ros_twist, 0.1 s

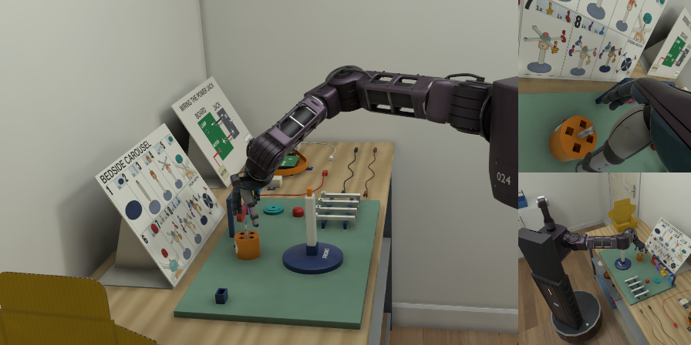R 431 -507 114, 1 0 -100, 3 -100 0, 76, tips 12 -5 105, 20 84 105, 5 84 105, -8 34 55, -18 32 50. Base. Camera 1028 798 730, -41 -85 -34, -88 46 -7

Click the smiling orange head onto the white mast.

twist: {linear: {x: 0.004, y: -0.003, z: -0.031}, angular: {x: 0.00, y: 0.00, z: 0.00}}
gripper: {position: 0.076}
thumb: {thumb_x: 0.000, thumb_y: 0.000, thumb_z: 0.000}
index: {index_x: 0.000, index_y: 0.000, index_z: 0.000}
middle: {middle_x: 0.000, middle_y: 0.000, middle_z: 0.000}
ring: {ring_x: 0.000, ring_y: 0.000, ring_z: 0.000}
little: {little_x: 0.000, little_y: 0.000, little_z: 0.000}
cmd_vel: {linear: {x: 0.000, y: 0.000}, angular: {z: 0.00}}
